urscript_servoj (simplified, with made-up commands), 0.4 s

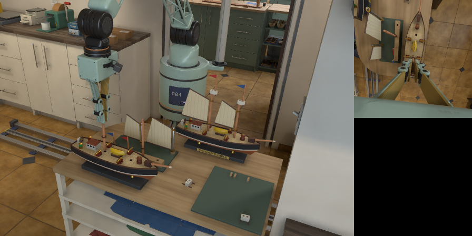R joints 13 39 92 -1 49 -87, 835 -193 1054, 0 -1 -100, 96 -28 0, 8. Torso joints 157. Base. Camera 1814 217 1635, -87 -12 -49, -16 99 4
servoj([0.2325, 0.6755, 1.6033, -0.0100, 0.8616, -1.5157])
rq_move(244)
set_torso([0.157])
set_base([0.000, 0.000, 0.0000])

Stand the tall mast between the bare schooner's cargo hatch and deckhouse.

servoj([0.2325, 0.6828, 1.6129, -0.0103, 0.8441, -1.5153])
rq_move(255)
